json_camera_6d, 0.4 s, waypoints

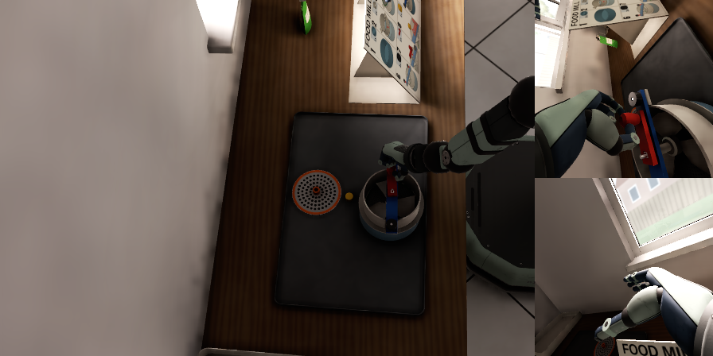R 228 -422 1615, -22 96 -19, -97 -19 13, 81, tips 13 -10 103, 18 89 104, 3 90 105, -11 90 102. L 288 -18 1659, -23 59 78, 47 76 -44, 9, tips 15 -24 91, 15 -52 92, 6 -38 53, -8 -36 47. Base. Camera 2463, -13 -41 -90
{"right": {"position": [0.228, -0.422, 1.615], "rotation": [-0.092, -0.212, -0.973, -0.972, -0.194, 0.134], "gripper": 0.081, "thumb": [0.013, -0.010, 0.103], "index": [0.018, 0.089, 0.104], "middle": [0.003, 0.090, 0.105], "ring": [-0.011, 0.090, 0.102]}, "left": {"position": [0.288, -0.018, 1.659], "rotation": [0.851, -0.267, 0.452, 0.473, 0.763, -0.440], "gripper": 0.009, "thumb": [0.015, -0.024, 0.091], "index": [0.015, -0.052, 0.092], "middle": [0.006, -0.038, 0.053], "ring": [-0.008, -0.036, 0.047]}, "base": [0.000, 0.000, 0.000]}

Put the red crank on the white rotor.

{"right": {"position": [0.228, -0.422, 1.615], "rotation": [-0.092, -0.213, -0.973, -0.972, -0.194, 0.134], "gripper": 0.081, "thumb": [0.013, -0.010, 0.103], "index": [0.018, 0.089, 0.104], "middle": [0.003, 0.090, 0.105], "ring": [-0.011, 0.090, 0.102]}, "left": {"position": [0.288, -0.017, 1.659], "rotation": [0.851, -0.267, 0.451, 0.473, 0.763, -0.441], "gripper": 0.011, "thumb": [0.015, -0.022, 0.091], "index": [0.015, -0.053, 0.092], "middle": [0.006, -0.038, 0.053], "ring": [-0.008, -0.036, 0.047]}, "base": [0.000, 0.000, 0.000]}
